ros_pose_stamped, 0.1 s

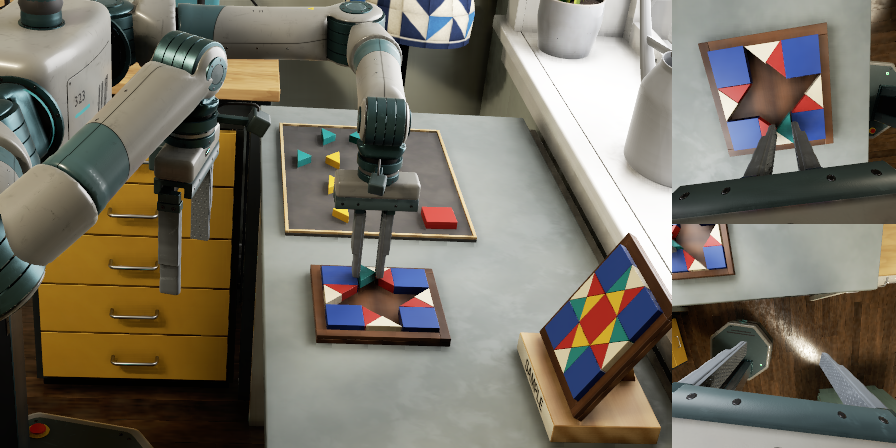R 381 -352 227, 0 0 -100, 0 -100 0, 128. L 587 -1 39, 0 0 -100, -97 -23 0, 27. Camera 706 -1547 967, -10 87 -48, 98 16 8
right_pose: {position: {x: 0.3806, y: -0.3523, z: 0.2270}, orientation: {x: -1.000, y: 0.001, z: 0.001, w: 0.000}}
right_gripper: {position: 0.1280}
left_pose: {position: {x: 0.5866, y: -0.0012, z: 0.0388}, orientation: {x: 0.783, y: -0.622, z: 0.000, w: 0.000}}
left_gripper: {position: 0.0265}

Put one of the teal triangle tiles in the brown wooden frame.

right_pose: {position: {x: 0.3805, y: -0.3521, z: 0.2272}, orientation: {x: -1.000, y: 0.001, z: 0.001, w: 0.000}}
left_pose: {position: {x: 0.5844, y: 0.0017, z: 0.0359}, orientation: {x: 0.783, y: -0.622, z: 0.000, w: 0.000}}
left_gripper: {position: 0.0215}
